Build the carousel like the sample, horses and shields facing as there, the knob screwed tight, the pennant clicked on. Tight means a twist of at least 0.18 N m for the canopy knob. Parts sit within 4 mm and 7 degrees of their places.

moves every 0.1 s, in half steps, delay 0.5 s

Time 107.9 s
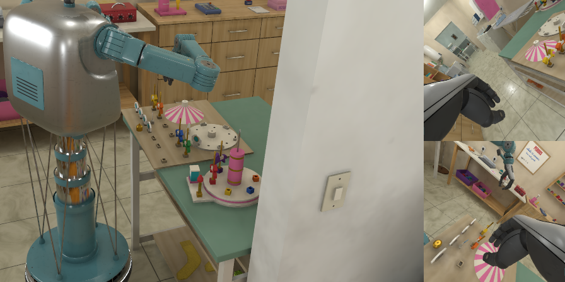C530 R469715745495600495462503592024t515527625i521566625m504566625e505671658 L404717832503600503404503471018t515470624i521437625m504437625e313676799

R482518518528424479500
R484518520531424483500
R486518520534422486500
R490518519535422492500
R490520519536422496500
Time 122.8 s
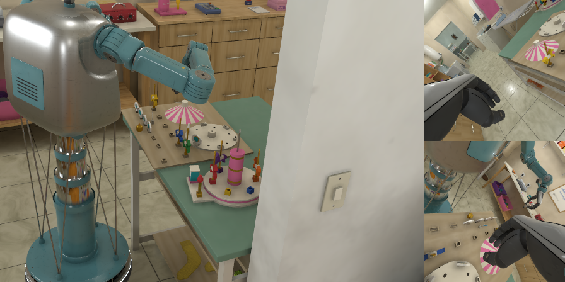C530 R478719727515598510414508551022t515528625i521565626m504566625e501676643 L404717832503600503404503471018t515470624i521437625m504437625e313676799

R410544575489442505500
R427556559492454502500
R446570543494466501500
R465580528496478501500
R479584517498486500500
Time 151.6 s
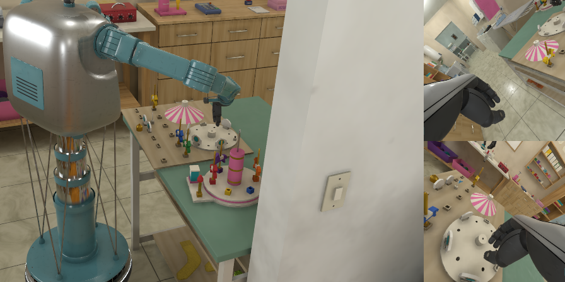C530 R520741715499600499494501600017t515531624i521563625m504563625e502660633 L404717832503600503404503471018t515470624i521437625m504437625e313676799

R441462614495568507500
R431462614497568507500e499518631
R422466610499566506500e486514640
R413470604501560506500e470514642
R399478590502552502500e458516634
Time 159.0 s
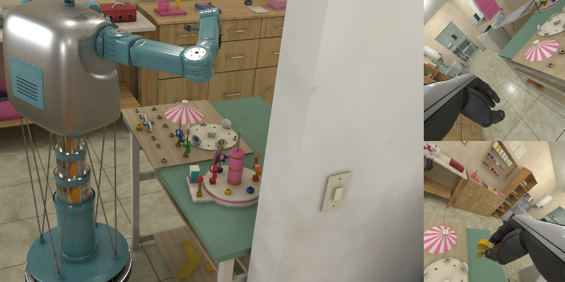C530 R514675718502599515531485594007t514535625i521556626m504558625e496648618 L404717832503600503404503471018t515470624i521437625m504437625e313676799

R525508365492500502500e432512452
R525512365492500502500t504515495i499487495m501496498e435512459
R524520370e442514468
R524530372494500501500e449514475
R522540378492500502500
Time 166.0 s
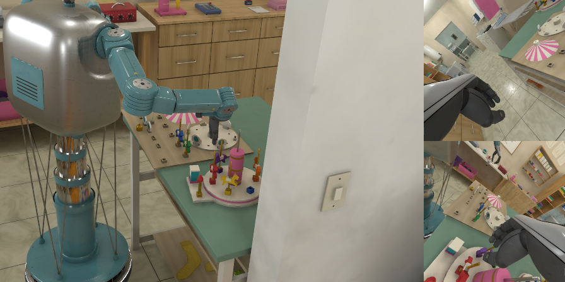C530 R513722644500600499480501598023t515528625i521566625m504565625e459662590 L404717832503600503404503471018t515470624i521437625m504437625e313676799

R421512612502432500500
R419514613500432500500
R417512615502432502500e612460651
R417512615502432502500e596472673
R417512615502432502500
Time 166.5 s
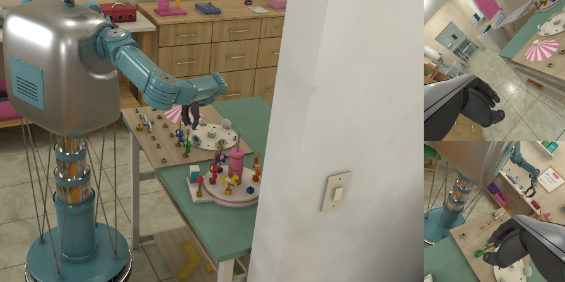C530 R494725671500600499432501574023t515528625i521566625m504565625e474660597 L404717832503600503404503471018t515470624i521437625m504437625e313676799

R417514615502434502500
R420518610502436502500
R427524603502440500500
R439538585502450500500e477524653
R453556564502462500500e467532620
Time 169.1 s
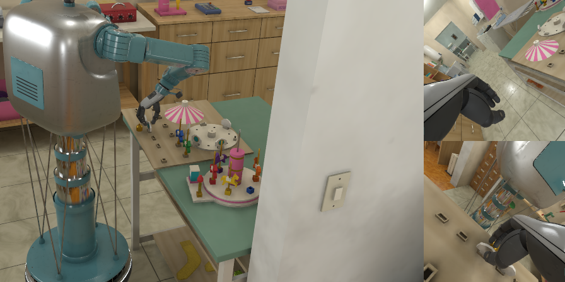C530 R451759730500600500408500461020t515530624i521565625m504564625e497670692 L404717832503600503404503471018t515470624i521437625m504437625e313676799

hold
Ri500497500m500496500
Rt500503500i500497500m500496500
Ri500497500m500496500
Rt500503500i500497500m500496500
Rt500503500i500496500m500496500
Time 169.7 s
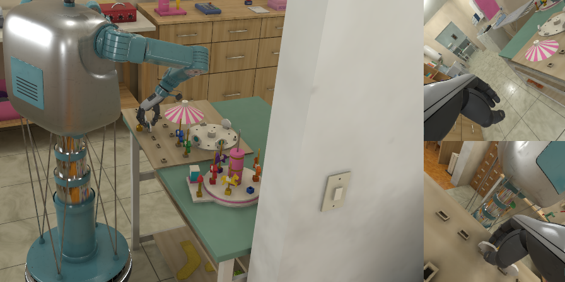C530 R451760730500600500408501461016t515531624i521563625m504561625e497670692 L404717832503600503404503471018t515470624i521437625m504437625e313676799

Rt500503500m500496500
Rt500503500i500496500m500495500
Rt500501500i500496500m499500500
Rt500499500i500496500
Ri500496500
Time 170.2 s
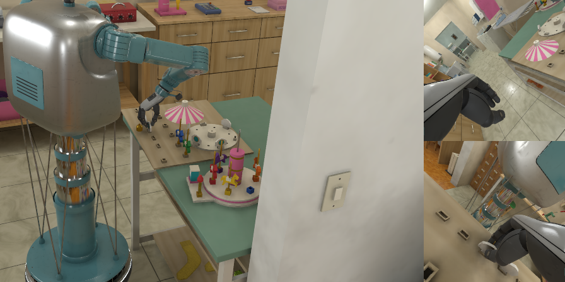C530 R451760730500600500408501461008t516535624i521559625m504556625e497670692 L404717832503600503404503471018t515470624i521437625m504437625e313676799

Rt500505499i500498499m500497499
Rt501512497i500496498m501495499
Rt501517495i500494497m501494498
Rt501514495i499492497
R500492500t501514495i499491496m500494497
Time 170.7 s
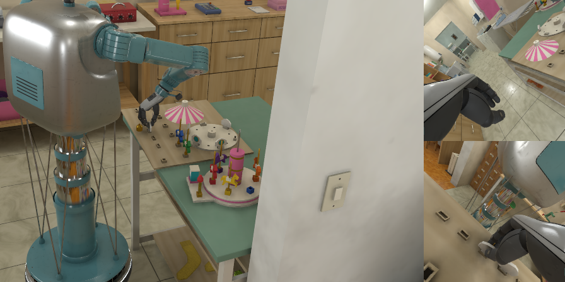C530 R451760730500600500408501461005t515535624i521554626m504555625e497670692 L404717832503600503404503471018t515470624i521437625m504437625e313676799

R500478500m500493497
R515464505500512500500e514474489
R542458513500534500500e524468468
R571460523500558500500e529470446
R595466532500576502500e529478430
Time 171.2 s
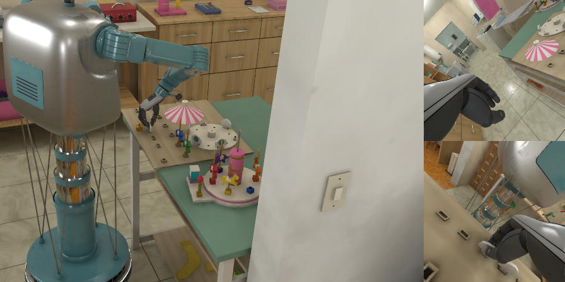C530 R451759730500600500408500461001t516538624i521554625m504554626e497670692 L404717832503600503404503471018t515470624i521437625m504437625e313676799

R610472535500586502500e525484429
R615474536500590500500e520484434
R615474536500592500500e514482446
R613474536500592500500e510482455
R612478534500590500500e507482468
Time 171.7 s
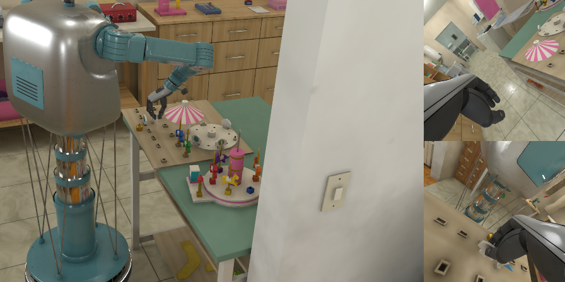C530 R464750734500600500400500496001t516538624i521554625m504553625e503663681 L404717832503600503404504471018t515470624i521437625m504437625e313676799

R608486533500586500500e505486478
R592508528502574500500e502496498
R566542522502552498500
R538560512500530498500
R513556505t499513495
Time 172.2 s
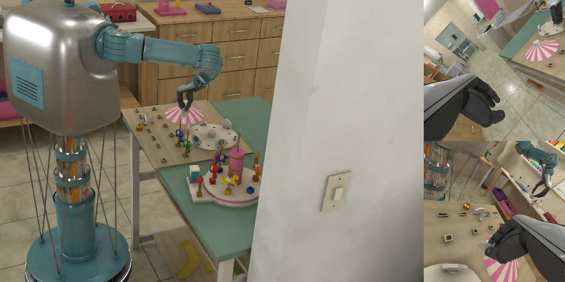C530 R491744742500600500424500565001t516538624i521554625m504553625e506660670 L404717832503600503404503471018t515470624i521437625m504437625e313676799

R500536502
R498516498502500500500
R498504498
hold
hold
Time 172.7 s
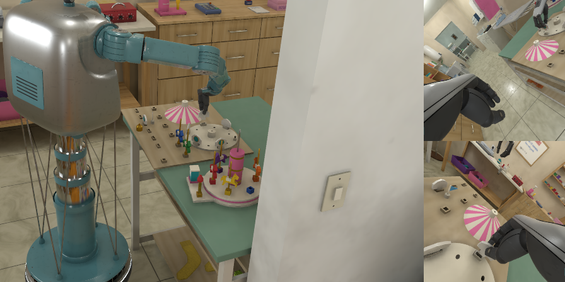C530 R509752748500600500464500593001t516538624i521554625m504552625e506663670 L404717832503600503404503471018t515470624i521437625m504437625e313676799

hold
R500500500502498498500
R500500500503494497500
R500500498505492497500
R498500498507490496500
R498504500505492497500
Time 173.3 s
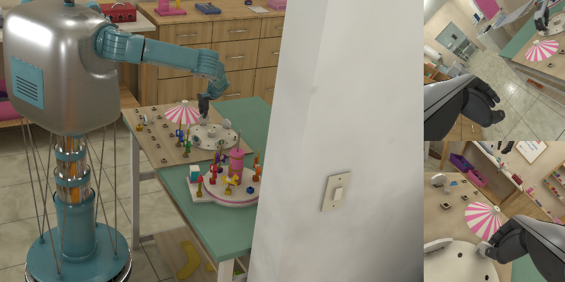C530 R509754748500600500464499593001t516537624i521554625m504552625e505665670 L404717832503600503404503471018t515470624i521437625m504437625e313676799

R498508500504496499500
R500510500
R500512500
R500512500i500492498m501494497
R500512500
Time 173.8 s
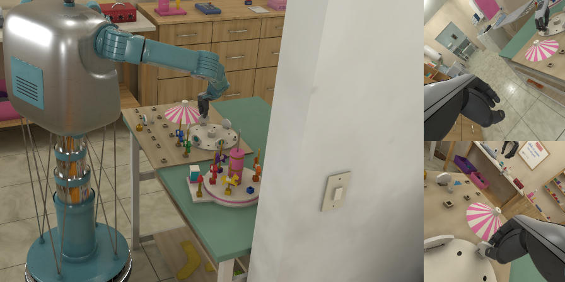C530 R509754748502600505458497591001t516537624i521554625m504552625e505666669 L404717832503600503404503471018t515470624i521437625m504437625e313676799

R500510500
hold
R500500500
R500500498
hold
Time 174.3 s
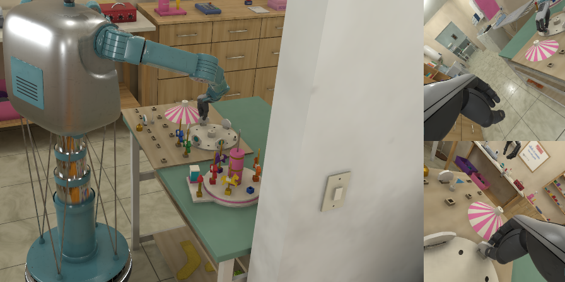C530 R509757748502600506457496590001t516537624i521554625m504552625e504669669 L404717832503600503404503471018t515470624i521437625m504437625e313676799

hold
hold
hold
Rt499510497i499495498m500496498
Rt500503499i500498499m500499499
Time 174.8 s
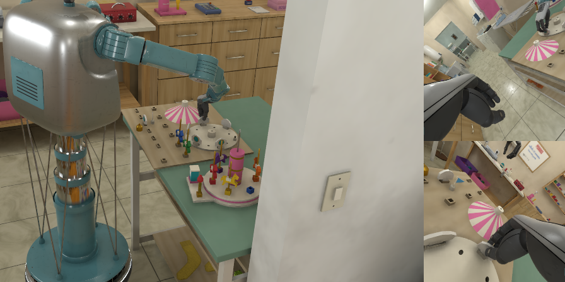C530 R509757748502600506457496590001t516537624i521554626m504552625e504669669 L404717832503600503404503471018t515470624i521437625m504437625e313676799

Rt500499500i500501500m500501500
Rt500499500i500501500m500501500
Rt500498500i500502500m500502500
Rt500498500i500503500m500503500
Rt500494500i500508500m500508500
Rm500508500
Rt500497500
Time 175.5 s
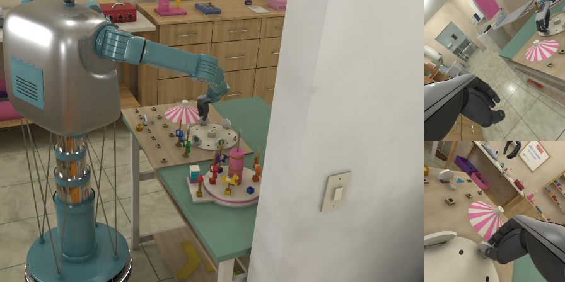C530 R509757748502600506457496590004t516536624i521555626m504554626e504669669 L404717832503600503404503471018t515470624i521437625m504437625e313676799

hold
R500496500
R500486500t499500500
R496474499500496500500
R477462497502484498500
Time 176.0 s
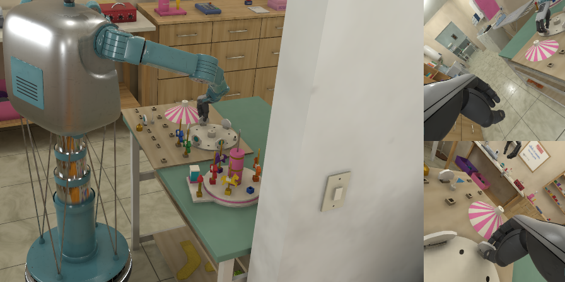C530 R509757748502600506457496590017t516530624i521562626m504562625e504669669 L404717832503600503404503471018t515470624i521437625m504437625e313676799

R452458496503468493500
R420472491504446491500
R393488489508428488500e500496510
R383498489511420487500e498500517
R381498490512418489500e495504526
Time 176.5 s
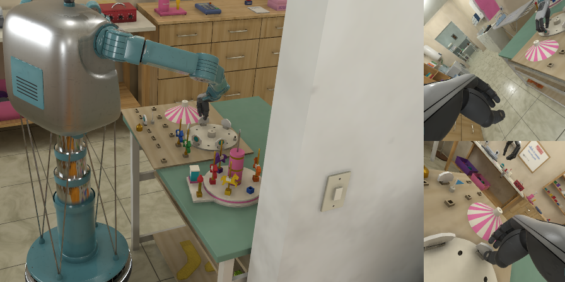C530 R508755748502600506457496590018t515530624i521563626m504563625e505668668 L404717832503600503404503471018t515470624i521437625m504437625e313676799

R382498487513416493500e494510530
R384496487515418495500e492512537
R384496487516418496500e487514544
R389498488516420498500e483516553
R401504489513430501500
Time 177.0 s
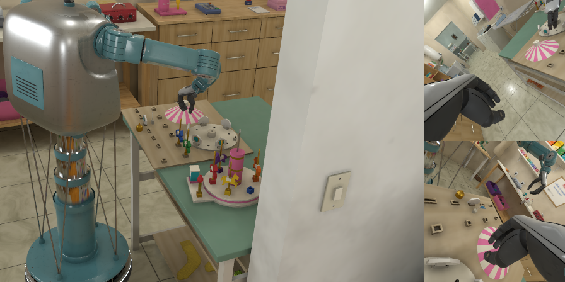C530 R487749746507599514419497558018t515530624i521563626m504563625e506664668 L404717832503600503404503471018t515470624i521437625m504437625e313676799

R423510493511444502500
R456520497507468503500
R484524500502488502500
R498518498
hold
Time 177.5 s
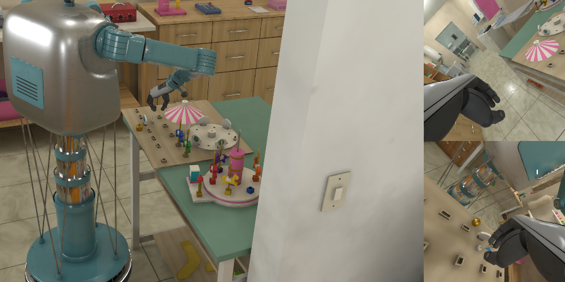C530 R457748744496595529401499487018t515530624i521563626m504563625e503667678 L404717832503600503404503471018t515470624i521437625m504437625e313676799

hold
hold
hold
R500508500t500499500i500501500m500501500
R500518500
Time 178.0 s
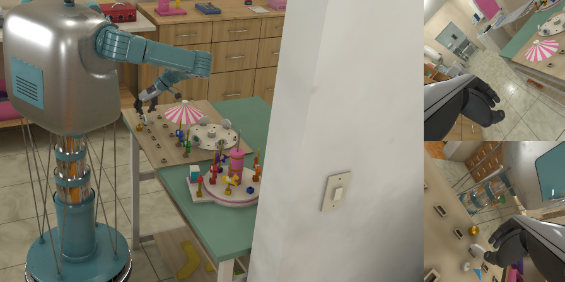C530 R446752743486594532408500462018t515530624i521563626m504563625e500672684 L404717832503600503404503471018t515470624i521437625m504437625e313676799

R500528500
R500534502500500498500
R500532500
R500524500
Re497502505
hold
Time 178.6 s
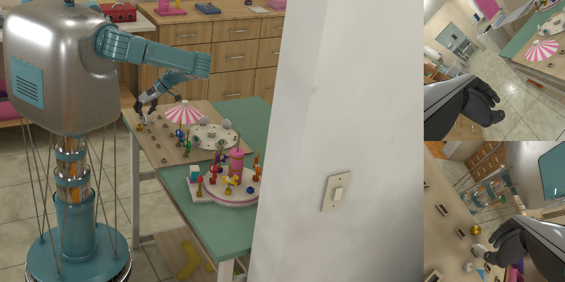C530 R446754743486594532408500462020t515529624i521564626m504564625e499673684 L404717832503600503404503471018t515470624i521437625m504437625e313676799

hold
hold
hold
R500500500t500505500i500494500m500495500
hold
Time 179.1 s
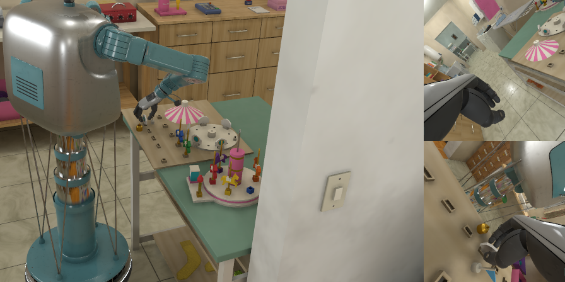C530 R446760743487594532408500462020t515529624i521564626m504564626e498676686 L404717832503600503404503471018t515470624i521437625m504437625e313676799

Rt500505500i500494500m500494500
Rt500505500i500493500m500494500
Rt500504500i500494500m500494500
Rt500504500i500493500m500494500
Rt500501500i500496499m500497499
Rt501506498i499495498
Rt501512496i499493497m500498498
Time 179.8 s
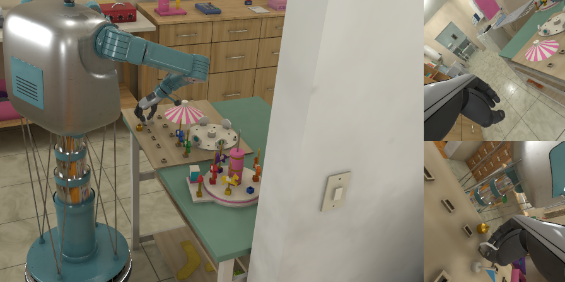C530 R446760743487594532408500462010t515534624i521558626m504559626e497676686 L404717832503600503404503471018t515470624i521437625m504437625e313676799

Rt502516494i499491496m500497498
R500492500
R500478500t502515495i499489496m501495498
R504452499500504500500
R510422498500512500500e526450478
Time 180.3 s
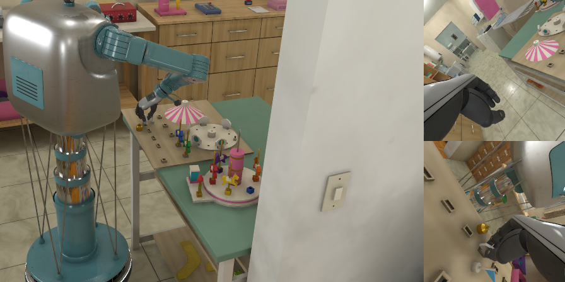C530 R446760743487594532408500462003t515536625i521553626m504554625e498676686 L404717832503600503404503471018t515470624i521437625m504437625e313676799

R527410494500532500500e534438451
R551416489500558500500e537436420
R570440484500580502500e531444403
R578466482500588502500
R576484483498586500500
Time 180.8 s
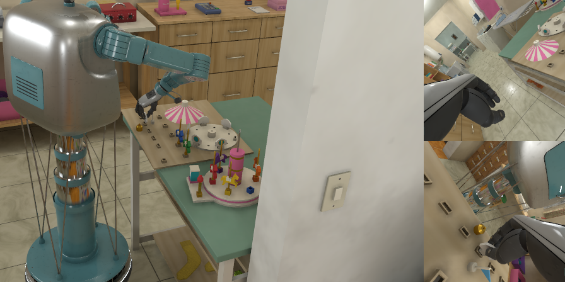C530 R446753743488594532407500464001t515538624i521553626m505554626e501671683 L404717832503600503404503471018t515470624i521437625m504437625e313676799

R569492487498580500500e504476436
R561496488500576502500e498504435
R563498488500576502500e490536428
R569500487500580500500e486546429
R577498487500584498500
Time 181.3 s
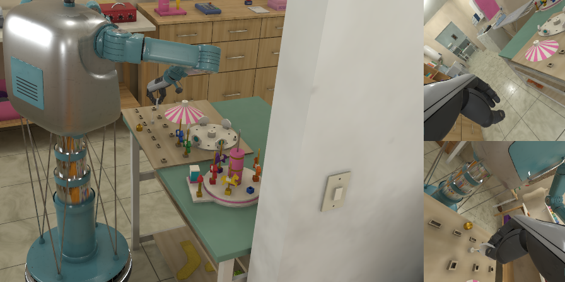C530 R460738740506594534401500515001t515538624i521553626m505554626e507659665 L404717832503600503404503471018t515470624i521437625m504437625e313676799

R582496490500590498500
R584494489502592500500
R586496489502594500500
R584496489500592500500
R584496489500592500500
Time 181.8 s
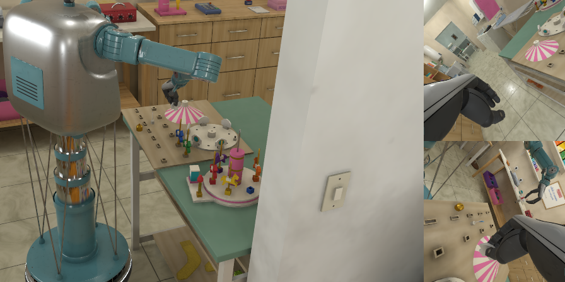C530 R480737736527594520440500580001t515538624i521553626m505554626e505663645 L404717832503600503404503471018t515470624i521437625m504437625e313676799

R586498489500594498500e504514538
R586498489500594498500
R588496489500592498500
R587496487500592500500
R587500487498592500500
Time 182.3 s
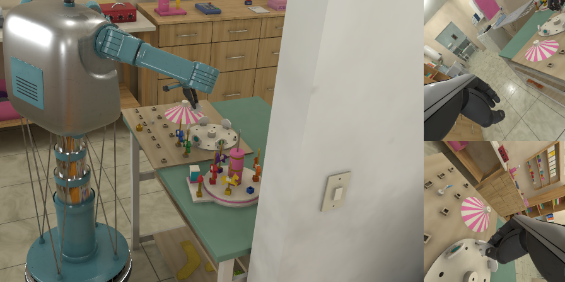C530 R502735731533594494516500599001t515538624i521553626m505554626e504668644 L404717832503600503404503471018t515470624i521437625m504437625e313676799

R587506487498592500500e495512571
R583522487498588500500
R577540489500580498500
R557564489500562500500
R535580492500540500500
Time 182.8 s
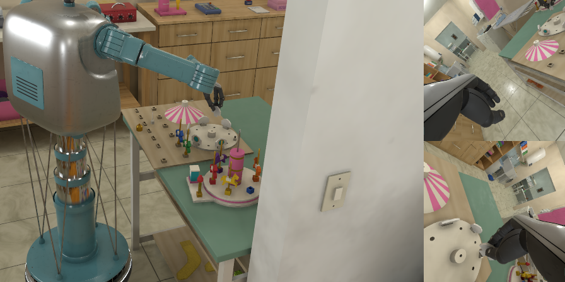C530 R524735727518594472584500554001t515538624i521553626m505554626e504672657 L404717832503600503404503471018t515470624i521437625m504437625e313676799

R516576496500518500500
R504556501500506498500
R500530502
R500512502
hold
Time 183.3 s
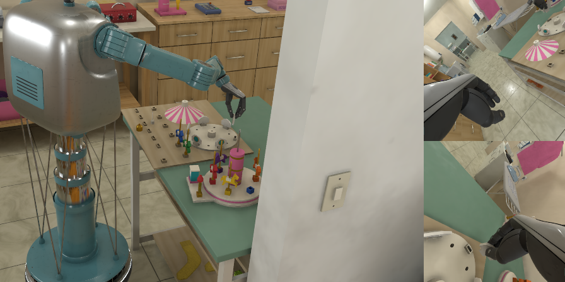C530 R542744723496594467599501489001t515538624i521553626m505554626e500679675 L404717832503600503404503471018t515470624i521437625m504437625e313676799

hold
hold
R500500500500500498500
R500502502498500492500
R500504502496500491500
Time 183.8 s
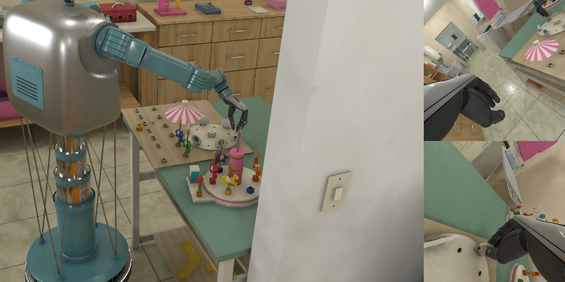C530 R543754723495594467599500484001t515538624i521553626m505554626e497683679 L404717832503600503404503471018t515470624i521437625m504437625e313676799

R502506502496500493500
R500510502
R500512500
R500512500
R500510500
R500510500
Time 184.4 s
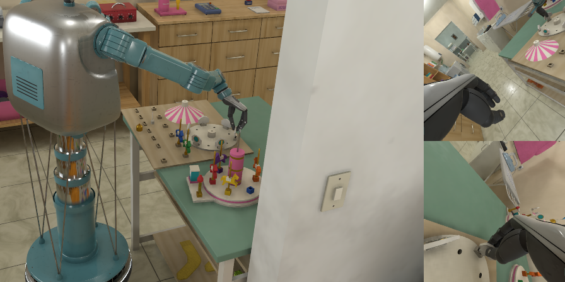C530 R544755723499594465599495484001t515538624i521553626m505554626e496683680 L404717832503600503404503471018t515470624i521437625m504437625e313676799

R500510500
R500510500
hold
R500500500
hold
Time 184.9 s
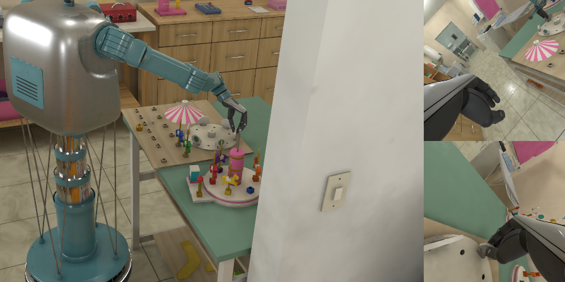C530 R544757723500594465599494484001t515538624i521553626m505554626e495685681 L404717832503600503404503471018t515470624i521437625m504437625e313676799

hold
hold
hold
hold
Rt502512496i500491496
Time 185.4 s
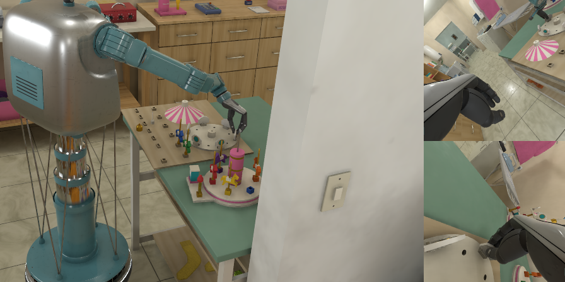C530 R544758724500594465599494484001t515538624i521553626m505554626e495685681 L404717832503600503404503471018t515470624i521437625m504437625e313676799

Rt501505499i500496499m500498499
Rt500499500i500501500m500501500
Rt500499500i499501500
Rt500498500i499502500m500502500
Rt500498500i500502500m500502500
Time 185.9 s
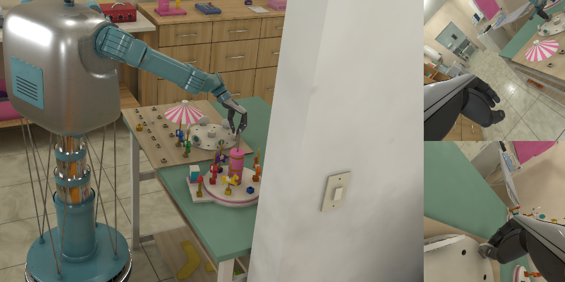C530 R544758723500594465599494484001t515538624i521553626m505554626e495685681 L404717832503600503404503471018t515470624i521437625m504437625e313676799

Rt500496500i500505500m500505500
R498500500t500494500i500509500m500507500
Rt501496500
R500500500i500504500
Ri500501499
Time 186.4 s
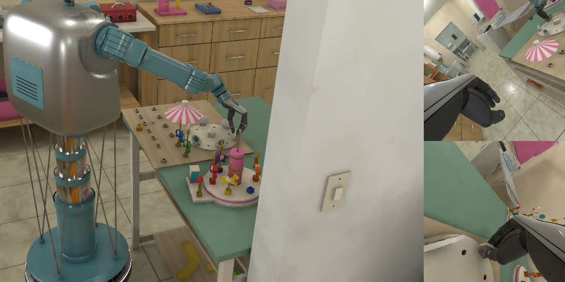C530 R544758723500594465599494484006t515535624i521555626m505556626e495685681 L404717832503600503404503471018t515470624i521437625m504437625e313676799

hold
hold
R500490500m499500500
R498476500
R486462509502496502500
R466452522506492501500
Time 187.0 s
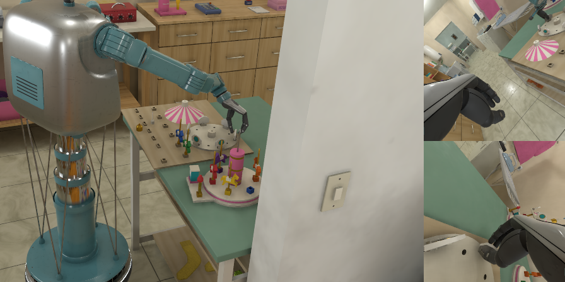C530 R544759723500594465599494484018t515530624i521563626m505563626e495685681 L404717832503600503404503471018t515470624i521437625m504437625e313676799

R435456541511484502500
R410470557513476503500
R394480565516472507500e500502500
R392480567516472507500e496502509
R393478569516472509500e492504518
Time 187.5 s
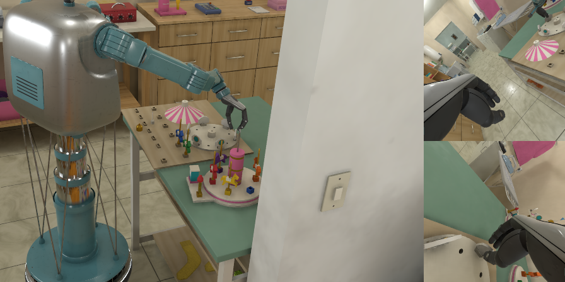C530 R541752726500594467599495487019t515530624i521563625m504563626e497683678 L404717832503600503404503471018t515470624i521437625m504437625e313676799

R391480570514472509500e489508525
R391480570514472509500e487510532
R394480569515472511500e483510535
R403482563513474511500e481508535
R416486554510478510500e481506533
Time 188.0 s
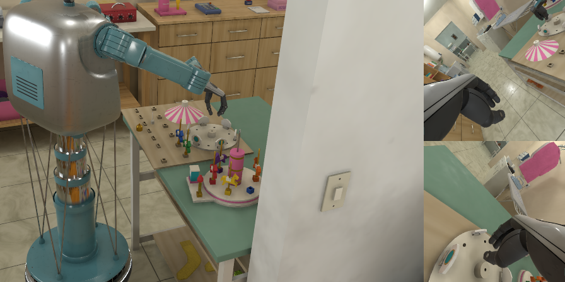C530 R518746741503598479600499507019t515530624i521563625m504563626e498683677 L404717832503600503404503471018t515470624i521437625m504437625e313675799

R437490541508484506500e485504526
R461492527505490505500
R480496513503494503500
hold
hold
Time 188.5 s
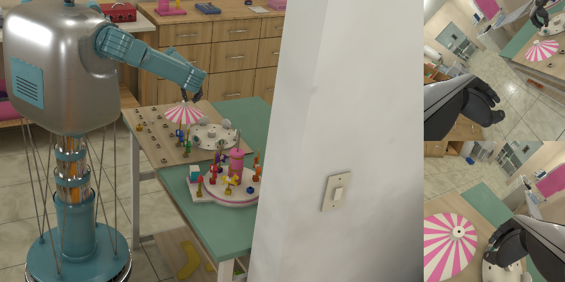C530 R489740760497600492594505533019t515530624i521563625m504563626e493685686 L404717832503600503404503471018t515470624i521437625m504437625e313676799

hold
hold
hold
B498496497
B494486492
B489474485
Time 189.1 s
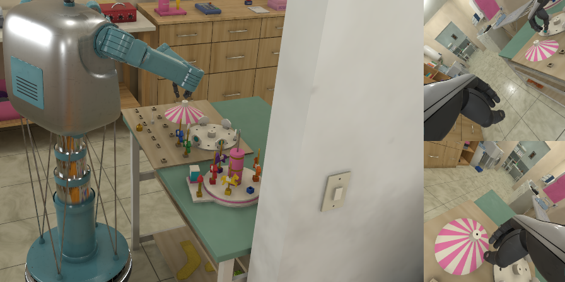C530 R483739763495600494592506538019t515530624i521563625m504563626e491686689 L404717832503600503404503471018t515470624i521437625m504437625e313676799

B485464479
B481455474
B477448470
B475444467
B474442465
B474442466
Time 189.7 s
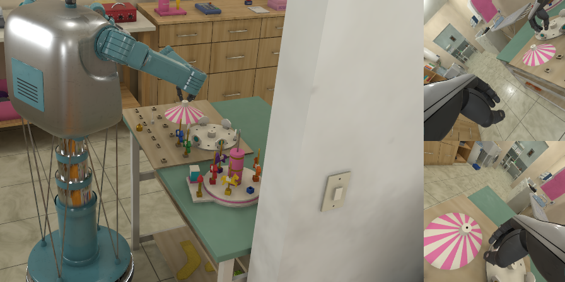C530 R490739753495600494593506535019t515530624i521563625m504563626e494686681 L413717825503600503403503474018t515470624i521437625m504437625e318676795

B475444467
B477448470
B480455473
B484464478
B489474485
